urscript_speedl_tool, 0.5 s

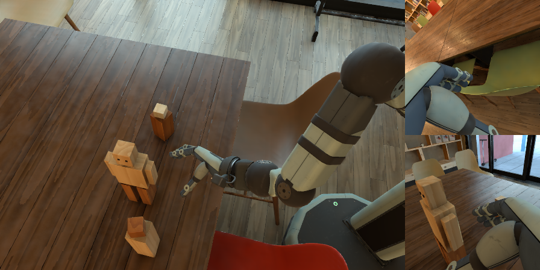R -47 654 296, -79 57 -23, -27 1 96, 81, tips 13 -11 103, 18 89 104, 3 89 105, -11 90 103. L 326 586 -340, 0 100 0, 85 0 53, 81, tips 13 10 103, 18 -89 104, 3 -89 105, -11 -90 102. Camera 901, 1 85 52, 100 -1 0

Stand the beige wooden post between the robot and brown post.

speedl(in_tool([0.039, -0.174, 0.059, -0.23, -0.01, 0.17]), a=5) # right
rq_move(0) # right
set_thumb([0.000, 0.000, 0.000]) # right
set_index([0.000, 0.000, 0.000]) # right
set_middle([0.000, 0.000, 0.000]) # right
set_ring([0.000, 0.000, 0.000]) # right
speedl(in_tool([0.000, 0.000, 0.000, 0.00, 0.00, 0.00]), a=5) # left
rq_move(0) # left
set_thumb([0.000, 0.000, 0.000]) # left
set_index([0.000, 0.000, 0.000]) # left
set_middle([0.000, 0.000, 0.000]) # left
set_ring([0.000, 0.000, 0.000]) # left
